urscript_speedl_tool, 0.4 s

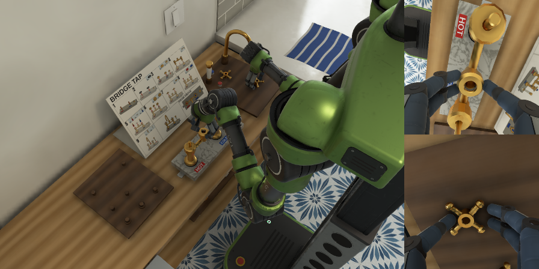R 244 1233 1132, 0 100 0, -67 0 -74, 46, tips 0 -32 146, 12 31 146, -12 31 147. L 2 1118 776, 0 100 -1, -87 1 49, 30, tips 0 23 144, 12 -23 146, -12 -23 146. Base. Camera 1262, 0 83 56, 100 0 0

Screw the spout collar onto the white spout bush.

speedl(in_tool([0.000, 0.000, 0.000, 0.00, 0.00, 0.00]), a=5) # right
rq_move(162) # right
set_thumb([0.000, 0.000, 0.000]) # right
set_index([0.000, 0.000, 0.000]) # right
set_middle([0.000, 0.000, 0.000]) # right
speedl(in_tool([-0.003, 0.000, 0.000, 0.00, -0.01, 0.63]), a=5) # left
rq_move(227) # left
set_thumb([0.000, -0.014, -0.010]) # left
set_index([0.000, 0.013, -0.006]) # left
set_middle([0.000, 0.009, -0.005]) # left
set_base([0.000, 0.000, 0.000])
